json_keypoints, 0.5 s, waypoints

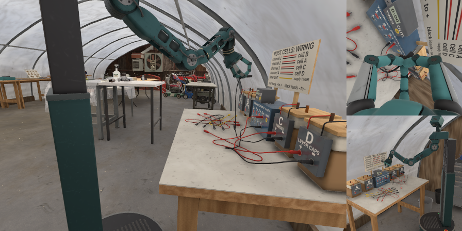R 698 -108 304, 39 -56 -73, -24 -83 50, 1, tips 0 -10 137, 5 3 134, -9 5 138. Base. Camera -135 -694 327, 52 81 -25, 84 -54 2
{"arm": {"points": [650.9, -41.3, 392.0, 700.6, -99.6, 299.0, 695.6, -117.0, 309.6], "thumb": [0.0, -10.2, 137.4], "index": [5.3, 3.1, 133.8], "middle": [-8.7, 5.0, 137.8]}, "base": [0.0, 0.0, 0.000]}

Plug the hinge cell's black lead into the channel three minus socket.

{"arm": {"points": [651.1, -41.2, 267.7, 700.7, -99.9, 175.0, 695.9, -116.5, 185.0], "thumb": [0.0, -2.7, 131.9], "index": [0.8, 0.5, 130.3], "middle": [1.8, -1.5, 129.3]}}
